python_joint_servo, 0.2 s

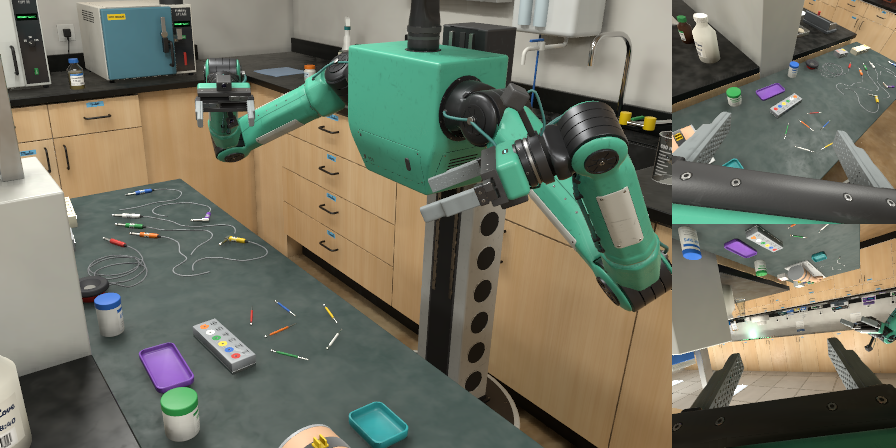R joints 47 43 -28 131 -100 57 1, 504 -75 308, 38 88 -29, -92 40 -2, 91. L joints 2 59 46 108 -71 89 -32, 465 514 317, 63 -64 -44, -72 -69 -1, 110. Torso joints 614. Camera 1023 1113 615, -51 -77 -39, -83 55 0
right.servo_j([0.813, 0.750, -0.491, 2.294, -1.747, 0.994, 0.014])
right.gripper.move(0.091)
left.servo_j([0.029, 1.036, 0.795, 1.893, -1.232, 1.550, -0.551])
left.gripper.move(0.110)
torso.move(0.614)

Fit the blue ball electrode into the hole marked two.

right.servo_j([0.823, 0.690, -0.575, 2.254, -1.768, 1.013, -0.045])
right.gripper.move(0.082)
left.servo_j([0.029, 1.036, 0.796, 1.891, -1.232, 1.551, -0.553])
